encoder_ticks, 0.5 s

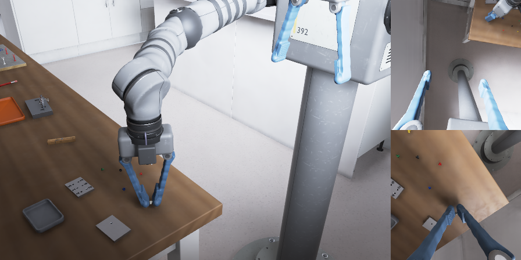R joints 79 -3 -80 45 -140 108 131, 650 27 26, 0 0 -100, -87 49 0, 6. L joints 114 46 -85 122 -107 124 -144, 380 168 293, 0 0 -100, 0 -100 0, 124. Camera 931 535 519, -53 -68 -50, -79 62 0
2944,2017,1132,2554,460,3275,3541,6,3345,2571,1086,3436,834,3460,409,124

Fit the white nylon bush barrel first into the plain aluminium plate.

2984,1950,1063,2420,509,3271,3162,8,3345,2570,1086,3435,834,3460,410,124
